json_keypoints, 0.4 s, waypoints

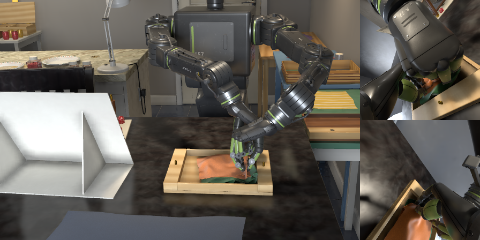R 567 185 959, 29 -12 -95, -14 98 -17, 0, tips 13 40 124, 21 52 125, 3 50 126, -10 43 57, -22 41 52. L 653 193 958, 20 -12 -97, -15 98 -16, 0, tips 18 -33 124, 24 -48 125, 5 -46 124, -10 -42 57, -22 -41 51. Base. Camera 1694 336 1482, -90 -26 -35, -27 96 -4
{"right": {"points": [531.5, 199.0, 1073.1, 568.3, 175.1, 961.0, 565.5, 194.6, 957.7], "thumb": [13.5, 40.0, 123.9], "index": [21.1, 52.1, 125.0], "middle": [2.7, 49.7, 126.0], "ring": [-10.3, 42.5, 56.7], "little": [-21.9, 41.1, 51.6]}, "left": {"points": [629.2, 208.3, 1074.3, 651.9, 203.1, 956.2, 654.8, 183.6, 959.3], "thumb": [17.9, -32.6, 124.4], "index": [23.9, -47.9, 124.9], "middle": [5.3, -46.2, 124.1], "ring": [-9.8, -42.3, 57.0], "little": [-21.9, -41.1, 51.4]}, "base": [0.0, 0.0, 0.000]}

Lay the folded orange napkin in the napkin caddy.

{"right": {"points": [531.3, 200.1, 1072.8, 570.3, 161.8, 963.1, 563.3, 210.1, 954.9], "thumb": [14.8, 24.7, 124.6], "index": [24.2, 68.6, 125.2], "middle": [6.2, 68.3, 125.2], "ring": [-10.2, 40.8, 61.9], "little": [-21.3, 39.6, 57.3]}, "left": {"points": [629.7, 209.5, 1073.6, 650.3, 218.1, 953.2, 657.5, 170.6, 960.8], "thumb": [14.7, -25.2, 124.2], "index": [23.9, -68.6, 124.9], "middle": [6.6, -68.5, 125.4], "ring": [-9.9, -40.7, 63.5], "little": [-21.3, -39.6, 57.5]}, "base": [0.1, 0.0, 0.000]}
